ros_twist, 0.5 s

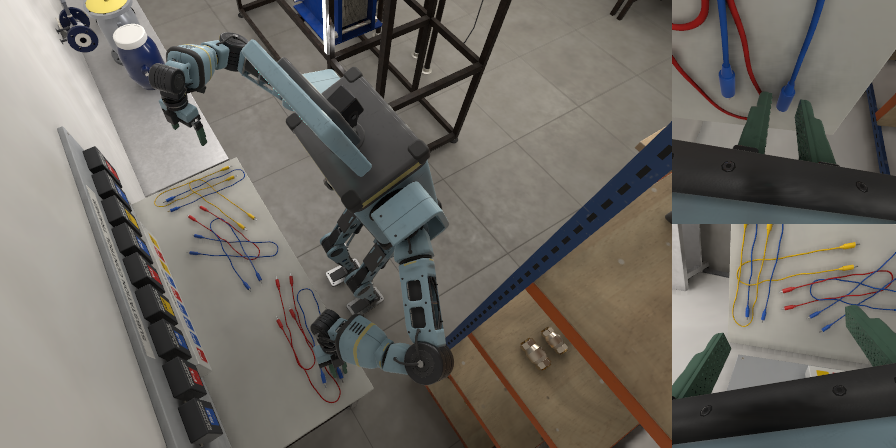R 417 -395 1143, 5 3 -100, -43 90 0, 110. L 355 419 804, 9 48 -87, -98 19 0, 24. Base. Camera 452 580 2128, -24 -41 -88, -86 51 -1

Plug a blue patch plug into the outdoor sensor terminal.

right_twist: {linear: {x: 0.000, y: 0.000, z: 0.000}, angular: {x: 0.00, y: 0.00, z: 0.00}}
right_gripper: {position: 0.110}
left_twist: {linear: {x: -0.001, y: 0.002, z: -0.015}, angular: {x: 0.00, y: 0.00, z: 0.00}}
left_gripper: {position: 0.000}
cmd_vel: {linear: {x: 0.000, y: 0.000}, angular: {z: 0.000}}
